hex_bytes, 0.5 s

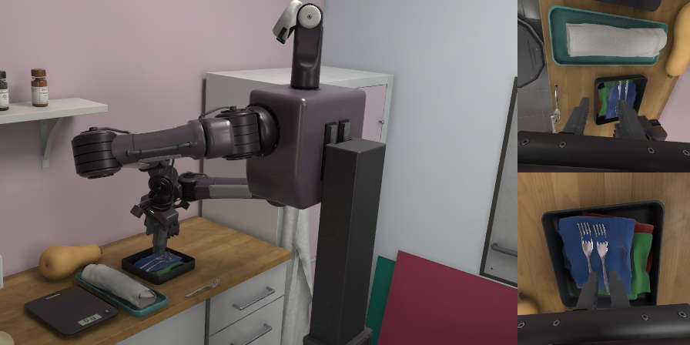R -277 757 1676, -11 99 9, 80 14 -59, 15. L -258 634 1501, -16 92 35, -74 -35 58, 40. Base. Camera 1708, 2 27 96, 100 -6 0

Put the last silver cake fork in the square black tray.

7F19347B382380A824D57800800800800800800A3F800800800
